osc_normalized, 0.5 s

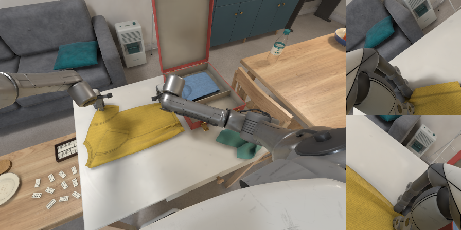R 671 -223 17, 0 0 -100, 100 -3 0, 5, tips 17 40 134, 25 61 136, 6 62 135, -11 58 132. L 766 75 17, 1 0 -100, -100 2 -1, 7, tips 16 -38 134, 25 -62 135, 7 -60 135, -11 -61 131. Base. Head -24 53. Camera 122 -31 682, 54 -25 -80, -41 -91 0

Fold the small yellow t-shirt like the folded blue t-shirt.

[-0.011, -0.001, 0.000, 0.000, 0.000, 0.000, 1.00, 0.005, 0.037, 0.001, 0.000, -0.041, -0.003, 0.000, -0.041, 0.003, 0.000, -0.029, -0.005, -0.015, 0.001, 0.001, 0.000, 0.000, 0.000, 1.00, 0.005, -0.035, 0.001, 0.000, 0.044, 0.001, 0.001, 0.033, -0.004, 0.000, 0.047, 0.001, 0.000, 0.000, 0.000, 0.000, 0.000]
